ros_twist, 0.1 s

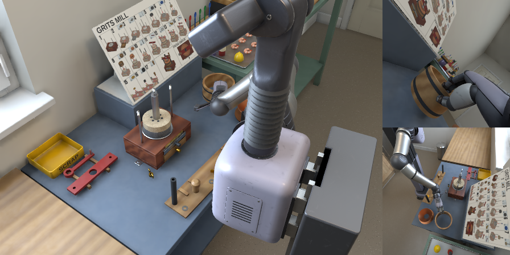R 374 -613 851, 20 -54 -82, 28 -77 58, 5, tips 13 29 104, 20 47 105, 5 47 106, -8 35 47. Base. Camera -55 506 1795, 32 -65 -69, -90 -44 -1

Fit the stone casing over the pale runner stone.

twist: {linear: {x: 0.000, y: 0.000, z: 0.000}, angular: {x: 0.00, y: 0.00, z: 0.00}}
gripper: {position: 0.000}
thumb: {thumb_x: 0.000, thumb_y: 0.000, thumb_z: 0.000}
index: {index_x: 0.000, index_y: 0.000, index_z: 0.000}
middle: {middle_x: 0.000, middle_y: 0.000, middle_z: 0.000}
ring: {ring_x: 0.000, ring_y: 0.000, ring_z: 0.000}
cmd_vel: {linear: {x: 0.000, y: 0.000}, angular: {z: 0.00}}
